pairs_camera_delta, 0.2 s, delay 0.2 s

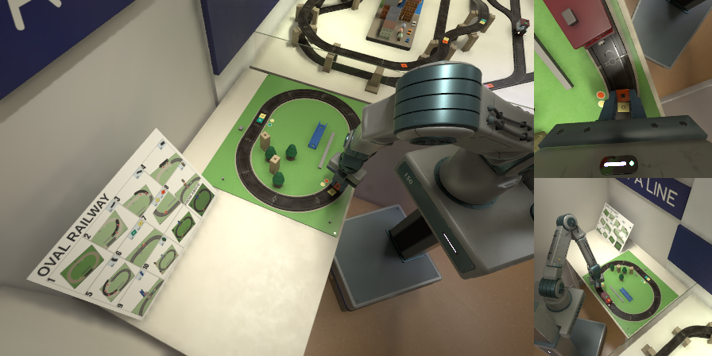R 243 24 908, -3 51 86, 72 61 -34, 22. Base. Camera 1617, 2 -51 -86

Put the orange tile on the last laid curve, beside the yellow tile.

position x=+0 y=+1 z=+2 rotation rx=+0.0 ry=+0.0 rz=-0.1 grip=-5 | base forward=+0 left=+0 turn_left=+0.0
